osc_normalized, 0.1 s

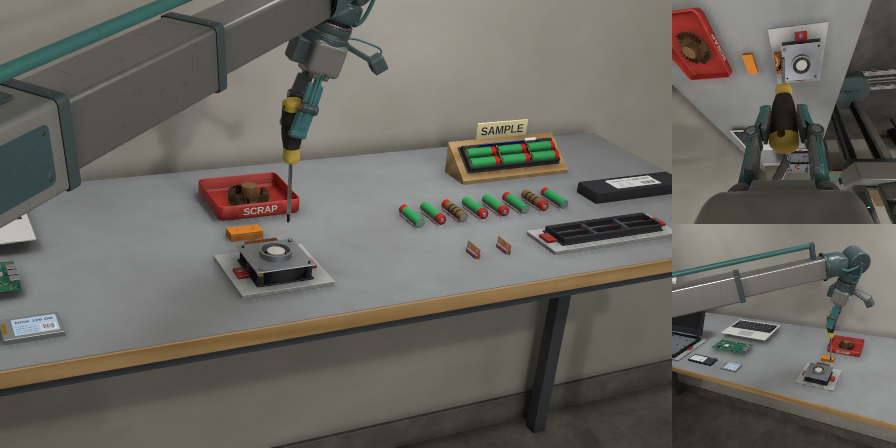R 719 548 1032, -29 5 -96, -6 -100 -3, 33. Camera 193 -714 1501, 39 82 -42, 91 -40 7

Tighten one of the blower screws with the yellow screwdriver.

[0.007, 0.005, -0.013, 0.000, 0.010, 0.034, 1.00]
